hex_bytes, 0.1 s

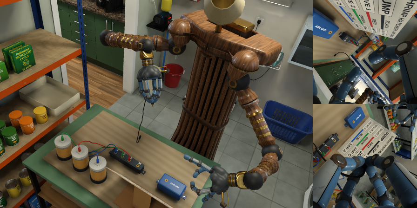R 71 878 1069, 20 76 -61, -43 -49 -76, 7, tips 0 -14 178, 13 0 179, 1 12 179, -14 -1 179. L 288 1072 721, -82 50 28, -35 -5 -94, 28, tips 0 24 163, 146 0 158, 0 -24 163, -146 0 157. Base. Camera 1364, 7 65 76, 99 -11 0

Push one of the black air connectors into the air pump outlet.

8287ED92685A7AD7EBFFF800800800800800800800800800800800800800800800800800800DAE800800800800800800800800800800800800800800800
